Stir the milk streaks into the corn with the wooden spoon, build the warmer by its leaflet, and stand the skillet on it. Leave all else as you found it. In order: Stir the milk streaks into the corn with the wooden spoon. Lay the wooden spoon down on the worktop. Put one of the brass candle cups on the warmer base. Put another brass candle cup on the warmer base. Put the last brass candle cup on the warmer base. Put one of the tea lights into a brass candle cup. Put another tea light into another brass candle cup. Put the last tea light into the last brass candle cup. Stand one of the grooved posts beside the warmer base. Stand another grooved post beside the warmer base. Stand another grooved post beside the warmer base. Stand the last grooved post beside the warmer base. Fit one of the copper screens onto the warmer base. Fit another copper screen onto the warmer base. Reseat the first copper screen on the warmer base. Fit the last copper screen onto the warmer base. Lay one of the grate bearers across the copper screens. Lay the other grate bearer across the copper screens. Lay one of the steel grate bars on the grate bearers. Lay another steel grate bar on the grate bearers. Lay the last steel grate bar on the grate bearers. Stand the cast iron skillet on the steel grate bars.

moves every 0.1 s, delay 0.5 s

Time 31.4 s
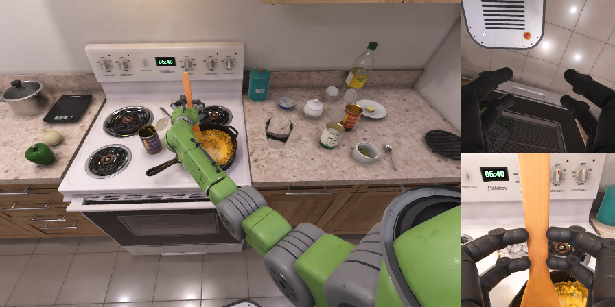C550 R461633423498525597600500502017t518483629i518516630m482517630r482483629e512620300 L446701250500600500405500469059t518538647i518462647m482462647r482538647e466624177 E482550

R499499529
R492500546t500513492i500475484r500525482
R493499553
R499499554
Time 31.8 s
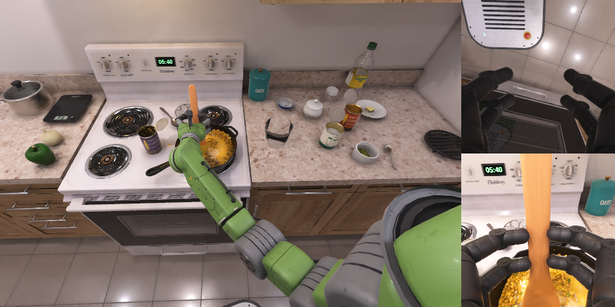C550 R472633407497525597600500503017t518484628i518517631m482517631r482484628e522627288 L446701250500600500405500469059t518538647i518462647m482462647r482538647e465624177 E482550

R506498553
R509498548
R504498532
R494499513i500475482m500474482r500524483
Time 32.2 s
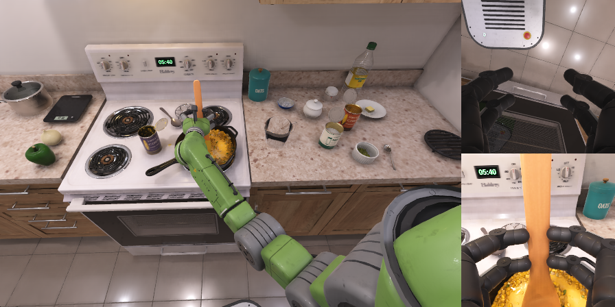C550 R471633422499525597600500502017t518484628i518517631m482517631r482484628e516621301 L446701250500600500405500469059t518538647i518462647m482462647r482538647e465624177 E482550

R478499491
R467499473
R470499460
R481499452e500527467
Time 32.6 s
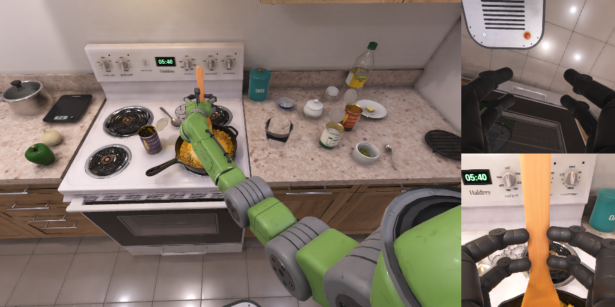C550 R472633443499525597600500501017t518484628i518517631m482517631r482484628e512609317 L446701250500600500405500469059t518538647i518462647m482462647r482538647e465624176 E482550

R495499449e510533462
R508499449t500513493m500474481r500524484
R522499454
R533500460
